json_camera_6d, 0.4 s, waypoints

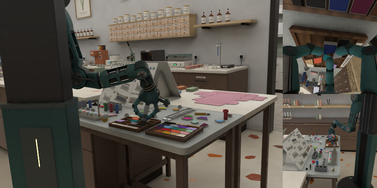R 7 115 1177, -23 92 33, -86 -3 -52, 23, tips 0 -24 137, 20 12 136, -11 6 132. Base. Camera 362, -5 -98 -18
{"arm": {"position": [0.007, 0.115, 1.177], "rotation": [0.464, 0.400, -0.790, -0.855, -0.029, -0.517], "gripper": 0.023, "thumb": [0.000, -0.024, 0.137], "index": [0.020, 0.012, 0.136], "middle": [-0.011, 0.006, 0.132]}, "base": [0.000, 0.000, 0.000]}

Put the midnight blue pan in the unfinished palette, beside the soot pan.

{"arm": {"position": [0.008, 0.122, 1.176], "rotation": [0.464, 0.392, -0.794, -0.858, -0.026, -0.514], "gripper": 0.009, "thumb": [0.000, -0.018, 0.133], "index": [0.013, 0.006, 0.132], "middle": [-0.010, 0.006, 0.132]}, "base": [0.000, 0.000, 0.000]}
